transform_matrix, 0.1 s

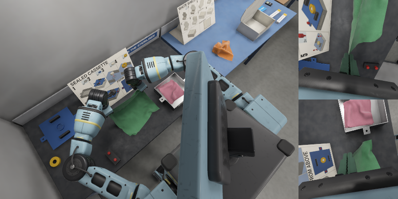R 517 -80 183, -1 -34 -94, -100 -1 1, 2. L 516 187 183, 0 1 -100, -100 2 0, 2. Base. Camera 115 231 1089, 31 -29 -91, -65 -76 2
right matrix: 0.015 -1.000 -0.008 0.517 -0.941 -0.012 -0.337 -0.080 0.337 0.012 -0.941 0.183; gripper: 0.002
left matrix: -0.019 -1.000 -0.004 0.516 -1.000 0.018 0.012 0.187 -0.012 0.004 -1.000 0.183; gripper: 0.002
base: 0.000 0.000 0.000

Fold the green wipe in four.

right matrix: 0.017 -1.000 0.002 0.552 -0.941 -0.016 -0.337 -0.081 0.337 0.004 -0.941 0.156; gripper: 0.000
left matrix: -0.020 -1.000 0.004 0.550 -1.000 0.020 0.014 0.187 -0.014 -0.004 -1.000 0.156
